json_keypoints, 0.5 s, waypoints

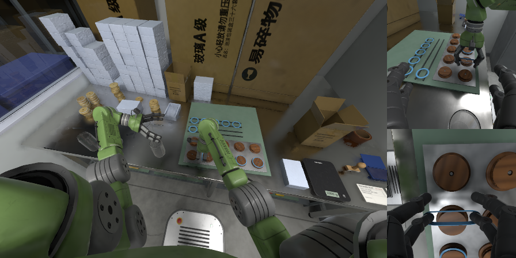R 465 11 816, 0 8 -100, 100 0 0, 60, tips 19 -38 147, 18 38 147, -18 38 147, -18 -38 147. L 504 240 978, 15 -90 -40, -99 -17 -1, 126, tips 19 73 146, 18 -73 147, -18 -73 147, -18 73 147. Base. Camera 107 11 1510, 61 8 -79, 13 -99 0
{"right": {"points": [465.1, 1.5, 935.5, 425.3, 11.4, 815.9, 505.0, 11.5, 816.0], "thumb": [18.9, -37.7, 146.7], "index": [18.4, 38.0, 146.5], "middle": [-18.4, 37.9, 147.1], "ring": [-18.4, -37.8, 147.0]}, "left": {"points": [485.6, 348.1, 1026.2, 432.1, 227.8, 977.4, 576.2, 252.1, 978.2], "thumb": [18.6, 73.0, 146.5], "index": [18.4, -72.9, 146.7], "middle": [-18.4, -72.8, 146.8], "ring": [-18.4, 72.9, 146.8]}, "base": [0.0, 0.0, 0.000]}

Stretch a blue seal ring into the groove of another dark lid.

{"right": {"points": [465.6, -2.2, 912.1, 425.6, 8.9, 792.7, 505.4, 8.3, 792.6], "thumb": [18.9, -37.3, 146.7], "index": [18.4, 38.3, 146.5], "middle": [-18.4, 43.7, 147.6], "ring": [-18.4, -42.9, 147.4]}, "left": {"points": [486.1, 348.1, 1025.9, 432.6, 227.7, 977.1, 576.7, 252.0, 977.8], "thumb": [18.6, 73.3, 147.0], "middle": [-18.4, -72.7, 146.9], "ring": [-18.4, 72.8, 146.8]}}
